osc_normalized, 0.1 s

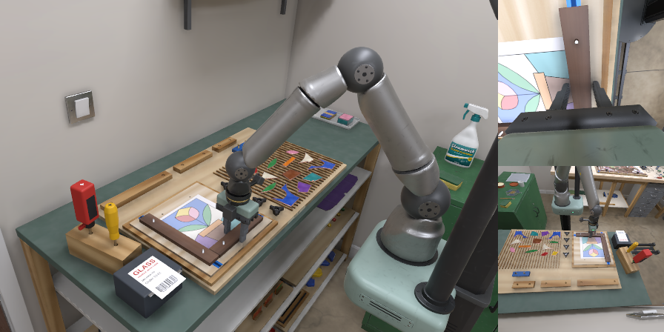R 445 258 52, 0 0 -100, -100 -2 0, 46. Base. Camera -21 929 762, 47 -72 -51, -80 -59 8

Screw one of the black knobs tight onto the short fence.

[-0.007, -0.026, 0.100, 0.000, 0.000, 0.028, 0.09, 0.000, 0.000, 0.000]
